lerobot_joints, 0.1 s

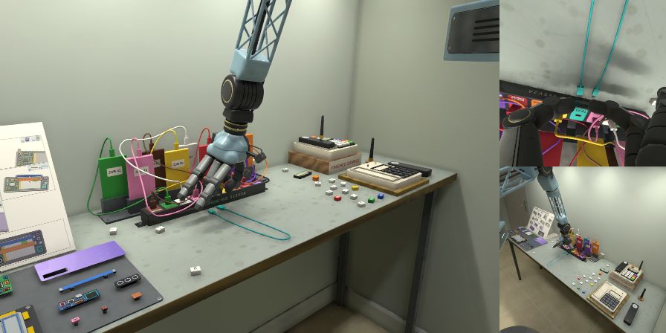R joints -52 68 -3 90 27 11 -114, 540 579 875, 11 19 -98, -75 66 4, 20, tips 0 -24 158, 30 125 157, 0 19 160, -30 125 157. Torso joints 769. Base. Camera -398 589 1231, 95 -9 -29, -9 -100 0
{"j1.pos": -52.0, "j2.pos": 68.0, "j3.pos": -3.3, "j4.pos": 90.0, "j5.pos": 27.5, "j6.pos": 10.8, "j7.pos": -114.1, "grip.pos": 13, "thumb_x.pos": 0.0, "thumb_y.pos": -24.3, "thumb_z.pos": 158.4, "index_x.pos": 30.3, "index_y.pos": 124.9, "index_z.pos": 156.6, "middle_x.pos": 0.0, "middle_y.pos": 19.1, "middle_z.pos": 160.0, "ring_x.pos": -30.3, "ring_y.pos": 124.8, "ring_z.pos": 156.9, "t1.pos": 769.2, "forward.pos": 0.0, "left.pos": 0.0, "turn_left.pos": 0.0}

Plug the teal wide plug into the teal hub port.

{"j1.pos": -51.7, "j2.pos": 68.9, "j3.pos": -3.1, "j4.pos": 89.1, "j5.pos": 26.5, "j6.pos": 10.8, "j7.pos": -113.4, "grip.pos": 11, "thumb_x.pos": 0.0, "thumb_y.pos": -23.3, "thumb_z.pos": 157.4, "index_x.pos": 30.3, "index_y.pos": 124.2, "index_z.pos": 157.2, "middle_x.pos": 0.0, "middle_y.pos": 16.1, "middle_z.pos": 159.0, "ring_x.pos": -30.3, "ring_y.pos": 124.7, "ring_z.pos": 157.1, "t1.pos": 769.6, "forward.pos": 0.1, "left.pos": 0.0, "turn_left.pos": 0.0}
